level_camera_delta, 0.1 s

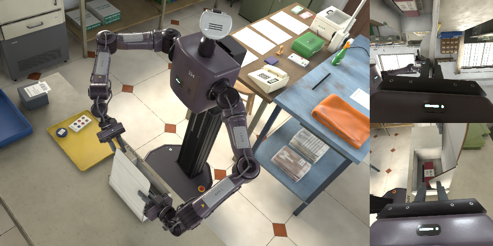R -72 1184 825, 51 67 -54, -71 -2 -70, 26. L 40 1177 633, -70 21 68, -71 -13 -69, 9. Base. Camera 1364, 14 74 65, 98 -18 0

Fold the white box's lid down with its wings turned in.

R516507501498500501499 L507503507491499509492 B500500500
